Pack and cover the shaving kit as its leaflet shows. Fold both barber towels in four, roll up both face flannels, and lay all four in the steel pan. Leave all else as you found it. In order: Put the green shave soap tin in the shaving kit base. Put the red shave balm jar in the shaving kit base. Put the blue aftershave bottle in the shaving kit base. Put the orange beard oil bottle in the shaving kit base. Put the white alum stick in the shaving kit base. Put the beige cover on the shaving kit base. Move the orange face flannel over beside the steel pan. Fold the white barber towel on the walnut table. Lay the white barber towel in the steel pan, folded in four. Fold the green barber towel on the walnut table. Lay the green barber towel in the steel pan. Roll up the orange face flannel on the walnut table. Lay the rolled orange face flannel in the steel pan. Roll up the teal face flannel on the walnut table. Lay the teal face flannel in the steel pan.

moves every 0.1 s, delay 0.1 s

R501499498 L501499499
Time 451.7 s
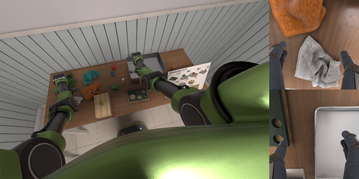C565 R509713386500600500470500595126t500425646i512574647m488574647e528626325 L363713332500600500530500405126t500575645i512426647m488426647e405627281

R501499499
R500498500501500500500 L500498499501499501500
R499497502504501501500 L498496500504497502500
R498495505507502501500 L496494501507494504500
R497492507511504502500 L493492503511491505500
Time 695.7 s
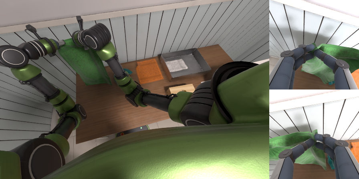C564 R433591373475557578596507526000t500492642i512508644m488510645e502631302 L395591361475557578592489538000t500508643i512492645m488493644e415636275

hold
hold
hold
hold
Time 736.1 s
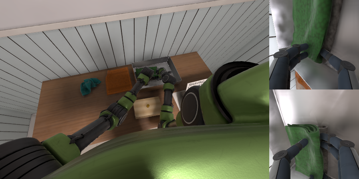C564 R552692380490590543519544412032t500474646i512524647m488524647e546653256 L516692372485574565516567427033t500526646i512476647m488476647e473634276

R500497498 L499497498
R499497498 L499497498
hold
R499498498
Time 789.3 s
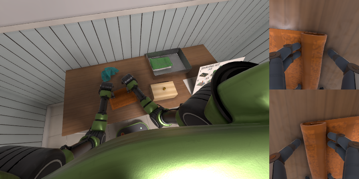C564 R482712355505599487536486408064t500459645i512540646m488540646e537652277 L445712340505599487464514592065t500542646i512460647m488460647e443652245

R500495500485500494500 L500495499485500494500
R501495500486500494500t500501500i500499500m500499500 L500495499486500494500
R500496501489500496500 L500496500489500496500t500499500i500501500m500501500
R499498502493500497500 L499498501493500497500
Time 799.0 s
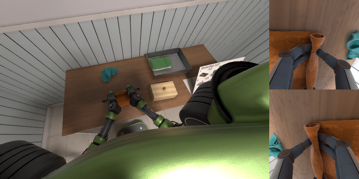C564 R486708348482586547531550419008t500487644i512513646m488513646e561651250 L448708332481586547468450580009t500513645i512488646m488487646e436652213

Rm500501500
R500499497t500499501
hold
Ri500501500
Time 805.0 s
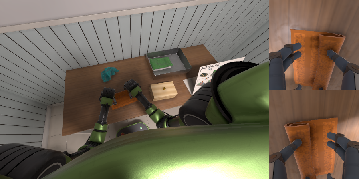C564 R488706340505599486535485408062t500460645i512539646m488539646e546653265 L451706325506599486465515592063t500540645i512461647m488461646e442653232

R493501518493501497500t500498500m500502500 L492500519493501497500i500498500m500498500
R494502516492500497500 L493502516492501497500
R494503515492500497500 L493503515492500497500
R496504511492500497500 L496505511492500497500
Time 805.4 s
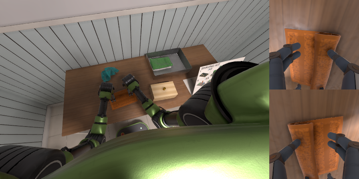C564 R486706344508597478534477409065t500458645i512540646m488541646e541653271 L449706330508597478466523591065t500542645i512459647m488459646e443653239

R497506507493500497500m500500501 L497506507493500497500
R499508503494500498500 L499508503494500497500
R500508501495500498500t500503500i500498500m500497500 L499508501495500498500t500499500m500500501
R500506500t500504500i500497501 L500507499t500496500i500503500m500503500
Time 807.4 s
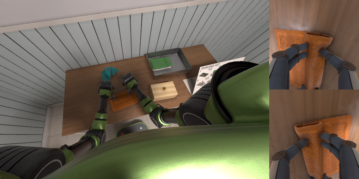C564 R486711346510596474534472410027t500479644i512522646m488524646e538652275 L448711332510596474467528590030t500523645i512476647m488476646e443652244

R501502497t500506499i500494499m500494499 L501502497t500493499i500505499m500505499
Rt500504499m500495499 L501502497500500501500t500492498i500507498m500506498
Rt500503500i500497500 L501501498m500505499
Rt500501500m500498500 Lt500496499i500505499m500504499
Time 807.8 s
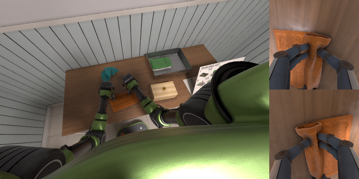C564 R486712345510596474534472410016t500485643i512517645m488518645e538652275 L448712331510596474466528590019t500516643i512481645m488480645e443652243

Rt500499502i500500501m500500501 Lt500499500i500502500m500501500
Rt500498502i500501501m500501501 Lt500501501i500500501m500500501
Lt500502501i500499501m500499501
hold
Rt500498501 Lt500502501i500499500
R501499500t500496501i500502501m500501501 L499498499t500504501i500498500m500498500
R501497500t500494501i500504501m500503501 L499497499t500507502i500496501m500497501
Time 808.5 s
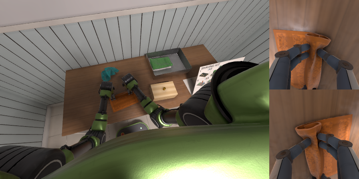C564 R486711345510596474534472410016t500484644i512517646m488519646e538652275 L448712331509596474466527590019t500517644i512481646m488481646e443652243

R502495501t500488501i500510501m500508501 L498495499t500511502i500492501m500492501
R502495501t500493501i500505500m500503500 L498494499t500508501i500495501m500495501
R502495501t500485501i500511500m500510500 L498495500t500513500i500491500m500491500
R501496501501500501500t500492501i500503500m500503500 L499495500501500500500t500507500i500497500m500497500
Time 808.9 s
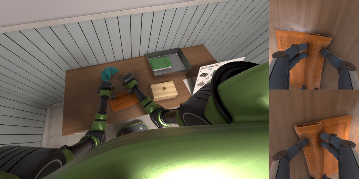C564 R486710346510596474534472410030t500476645i512524647m488524647e538652275 L448710331509596474466527590034t500526646i512475647m488475647e443652243

R500496501t500484500i500510500m500510500 Lt500512500i500491500m500491500
R500496500502500501500t500491500i500503500m500503500 L500496500502500500500t500504500i500496500m500496500
R500496500t500485499i500510500m500510500 L500496500t500507500i500491500m500491500
R500496500502500500500t500492499i500505500m500505500 L500496501502500501500t500502500i500495500m500495500
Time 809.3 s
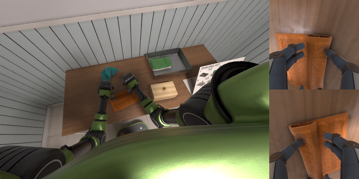C564 R487709346509597475534474410051t500462646i512531647m488531647e539652274 L448709331509596475466526590051t500536646i512468647m488468647e443652243

R500496501t500492499i500510500m500510500 L500496501t500506500i500491500m500491500
R499496501502500501500t500499500 L500497500502500501500t500505500
Rt500502501 L500497500
hold
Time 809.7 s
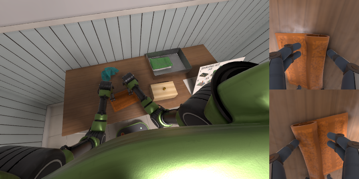C564 R486708346509597477534476409068t500455645i512540647m488540647e539652274 L447708332508597477466524591065t500541646i512460647m488460647e443652242

hold
Rt500501500
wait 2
R500498499 L501498499
R500496498501500500500 L502496499501499500500
R498490496503499501500t500504500i500497500m500497500 L505490498503499501500t500496500i500503500m500503500
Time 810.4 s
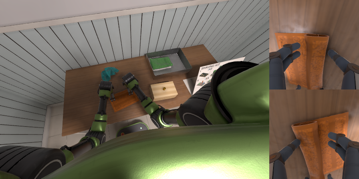C564 R486708347508597478534476409067t500457646i512541647m488541647e539652274 L447708332508597478466524591067t500543646i512459647m488459647e443652242

R498486493505498502500t500503500 L509486495505498502500t500497500
R499484488507497503500t500505500i500495500m500495500 L513484489507498503500t500495500i500505500m500505500
R503486483508497503500i500498500m500498500 L516485483508497503500i500503500m500503500
R508490477509496504500t500506499i500495499m500495499 L518491476509496504500t500497500i500503500m500503500
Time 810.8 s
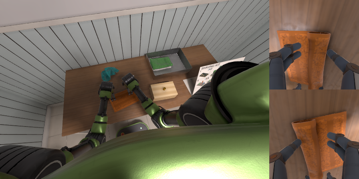C564 R486704345507598482536481409061t500461646i512539647m488539647e541653271 L450704331507598482464519591061t500540646i512461647m488461647e443653239

R512496472509496504500t500505500i500495500m500495500 L519496470509496504500
R515500469509496504500t500505500i500495500m500495500 L519500466509496504500t500494499i500505499m500504499
R517503468509496504500t500505500i500495500m500495500 L519503465508496504500t500495500i500505500m500505500
R516507469508496503500t500504500i500495500m500495500 L517506466507496503500t500495500i500505500m500505500
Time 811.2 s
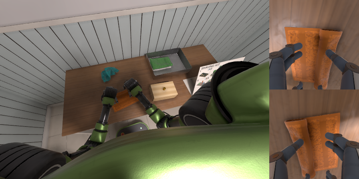C564 R488702338503600492540491409050t500466645i512534646m488534647e549653261 L455703323503600492460509591055t500536645i512464647m488464647e442653228

R515511471506497503500i500498500m500498500 L516510468506497502500t500496500i500505500m500505500
R513514476504498502500t500506499i500496499m500496499 L514514473504498501500t500499500i500501500m500501500
R510515480t500501500i500499500m500499500 L511515478503499501500t500496499i500503499m500503499
R507512486t500504499i500497499m500496499 L508513484t500499500i500502500m500502500
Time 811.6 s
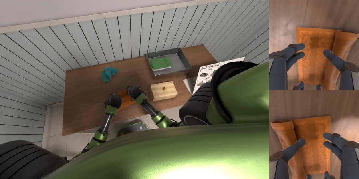C564 R493706329500600500544500410040t500472645i512529646m488529646e560651249 L461706313500600499456501590044t500531645i512470647m488469646e437652217

R504509491t500498501i500500501m500500501 L505509489t500497500i500503500
R503505495 L502505495t500495499i500505499m500504499
Lt500501500i500500501m500501500
Li500499500
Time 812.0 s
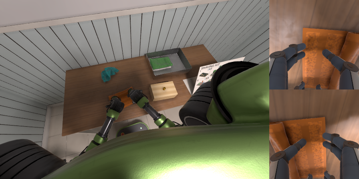C564 R495709326500600500544500410040t500472645i512529646m488529647e562651248 L462709310500600500456500590039t500528645i512473646m488472646e435652215

Lt500503501m500499501
hold
hold
R500501499 L501501499
R500502499 L501503499
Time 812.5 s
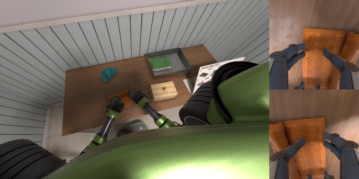C564 R495709326500600500544500410041t500471646i512529647m488529647e562651248 L462709310500600500456500590041t500530645i512472646m488472647e435652215

R500505499 L501505499
R500507499 L500507499
R500509499 L500508499
R500509499 L500509499
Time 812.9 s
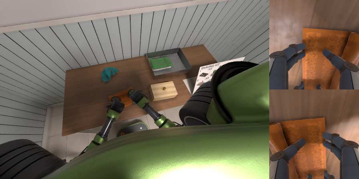C564 R495711326500600500544500410041t500471646i512529647m488529647e562651248 L462711310500600500456500590041t500530645i512472646m488472647e435652215

R500508499 L500508499
R500506500 L500506499
hold
L500503499
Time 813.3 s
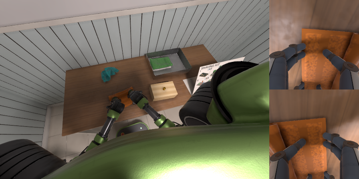C564 R495713326500600500544500410041t500471646i512529647m488529647e562651248 L462713310500600500456500590041t500530645i512472646m488472646e435652215

hold
Rt500499499m500499499 Li500499501m500499500
hold
Ri500499500
Rt500499500
Rt500507499i500493499m500495500 Lt500492498i500506499m500505499
Rt500516496i500487497m500488498 Lt500484495i500512497m500512497
Rt500521493i500483495m500484496 Lt500478493i500517496m500517496
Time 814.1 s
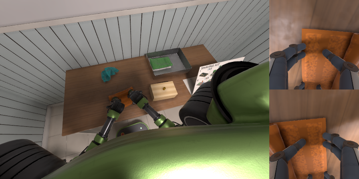C564 R495713326500600500544500410031t500476644i512524646m488525646e562651248 L462713310500600500456500590031t500524644i512476646m488475645e435652215

Rt500519494i500484496m500484496 Lt500482494i500515496m500515496
Rt500509498i500491498m500491498 Lt500491498i500509499m500509499
R500500499t500500502i500498501m500498501 Lt500500502i500503501m500502501
Rt500496503i500501502m500501502 Lt500503503i500499502m500499502
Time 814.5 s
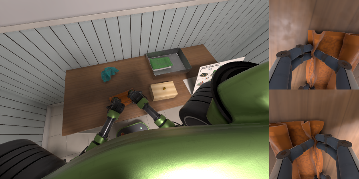C564 R495713326500600500544500410003t500492639i512511642m488512643e562651248 L462713310500600500456500590003t500508639i512488643m488488643e435652215

Rt500492504i500506503m500505503 Lt500507504i500495502m500495502
Rt500488504i500510503m500509503 Lt500512504i500490503m500491503
Rt500488504i500510503m500510503 Lt500513504i500489503m500490503
Rt500489503i500510502m500510502 Lt500512503i500489503m500490503
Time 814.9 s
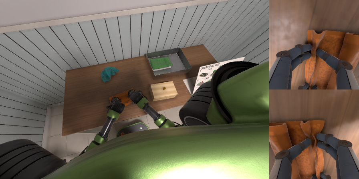C564 R495713326500600500544500410019t500481644i512518645m488517645e562651248 L462713310500600500456500590018t500518644i512483645m488483645e435652215

Rt500492502i500508502m500509502 Lt500510502i500491502m500491502
Rt500493501i500508501m500508501 Li500492502m500492502
Rt500495501i500506501 Lt500506501i500493501
Rt500504499i500498500m500498500 Lt500497499i500501500m500502500
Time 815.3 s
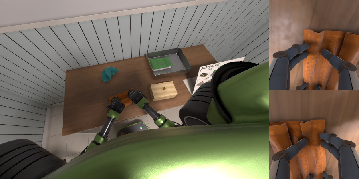C564 R495713326500600500544500410031t500475646i512523646m488523646e562651248 L462713310500600501456499590031t500526646i512477646m488477646e435652215

Rt500513496i500490498m500490498 Lt500487496i500509498m500509498
Rt500521493i500484496m500484496 Lt500479492i500516495m500515495
Rt500520492i500484495m500484495 Lt500480492i500516495m500516495
Rt500515494i500487496m500487496 Lt500486495i500513496m500512496
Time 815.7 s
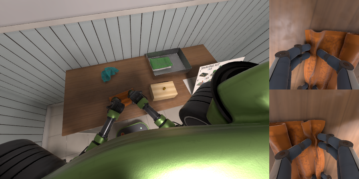C564 R495713326500600500544500410008t500489641i512514644m488514644e562651248 L462713310500600500456500590008t500512641i512487644m488486644e435652215

Rt500505499i500494499m500493499 Lt500495499i500506499m500506499
Rt500501501i500498500m500497500 L500500500t500498501i500503500m500504500
Rt500499502i500499501m500499501 Lt500499501i500502500m500503500
Lt500497500i500504499m500504499
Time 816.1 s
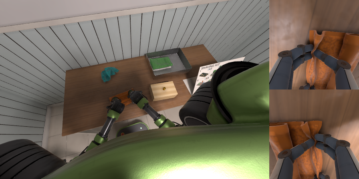C564 R495713326500600500544500410001t500492641i512510644m488510644e562651248 L462713310500600500456500590001t500508640i512490643m488490644e435652215

Lt500495499i500505499m500506498
Rt500502500i500497499m500497499 Lt500494498i500507498m500507498
Rt500508497i500493497m500492497 Lt500490496i500510497m500510497
Rt500511495i500490496m500490496 Lt500489495i500511496m500511496
Rt500512495i500489496m500489496 Lm500511496
Rm500489496 Lt500489495i500511496
Ri500489496m500489496 Lm500511496
Rt500512494m500488495
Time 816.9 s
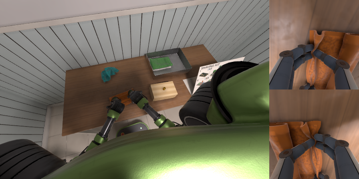C564 R495713326500600500544500410000t500493642i512508644m488509645e562651248 L462713310500600500456500590000t500507641i512492644m488491645e435652215

Li500511495
Rt500513494i500489495 Lt500488494m500511495
hold
hold
Rm500488495
L500502499
hold
Ri500488495
hold
Lm500511495
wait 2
R500500500 L500500500
R500497500 L500497500
R500490500 L499489501
R500482501 L499481501
R499472502m500487495 L498472503
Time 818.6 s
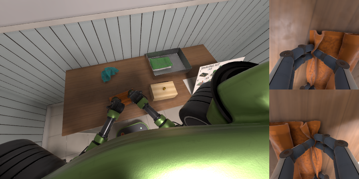C564 R495712326500600500544500410000t500493642i512508645m488509645e562651248 L462712310500600500456500590000t500507641i512492644m488492645e435652215

R498466503 L497466504500501500500
R497462505500501500500 L496463506
R496461506500502500500t500514493 L494461508500502500500
R495461506500503500500i500488495 L493461510500503500500
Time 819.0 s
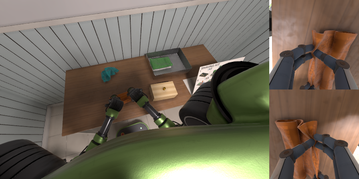C564 R494703327500600500544500410000t500493642i512508645m488508645e561651249 L461703311500600500456500590000t500507641i512492644m488492645e436652216

R494461506500503500500 L492461511500503500500
R494460507500504500500m500487494 L492461510500503500500
R494460506 L492461510500503501500
R495460505500504500500 L493460509500504501500
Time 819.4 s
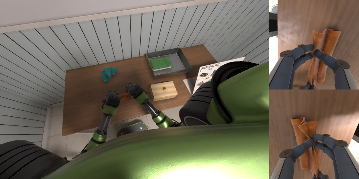C564 R492691329500600500541501409000t500493642i512507645m488508645e558652252 L459691314500600500459500591000t500507641i512492644m488492645e438653218

R495460504 L493460507
R496460502500504499500 L494459506500504500500
R496459501 L495459504500504500500
R496459499500504500500 L495459504500504500500
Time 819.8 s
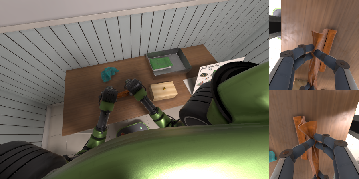C564 R490677331500600501537501407000t500493642i512507645m488508645e553653258 L457677317500600500463500593000t500507641i512492644m488492644e441653225

R496459499500504500500 L495459503500504500500
R497459499500504500500 L495459503
R497460499499503500500 L495460503500503500500
R497464499499503500500 L495464503500503500500
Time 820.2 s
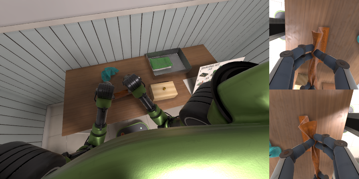C564 R489666331500600501534501406000t500493642i512507645m488508645e549653262 L455666319500600501466500594000t500507641i512492644m488492644e442653230

R498469499 L496469502499503500500
R498477499500502500500 L497477501
R499485499 L498484500
R500491499 L499491499500501500500
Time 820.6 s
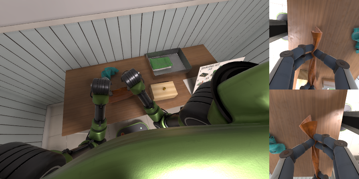C564 R488655331499600500531500405000t500493642i512507645m488508645e542653268 L454655320500600500469500595000t500507641i512492644m488492644e444653238

hold
hold
R500499499
hold
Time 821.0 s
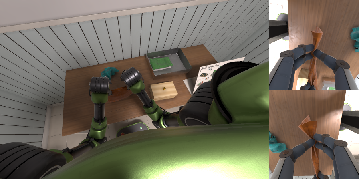C564 R488653331500600500530500405000t500493642i512507645m488508645e542653268 L454653320500600500470500595000t500507641i512492644m488492644e444653238

hold
hold
hold
hold
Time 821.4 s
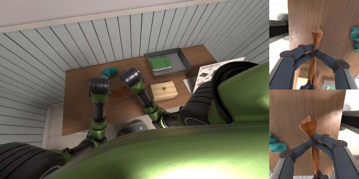C564 R488653331500600500530500405000t500493642i512507645m488508645e542653268 L454653320500600500470500595000t500507641i512492644m488492644e444653238

hold
hold
hold
hold
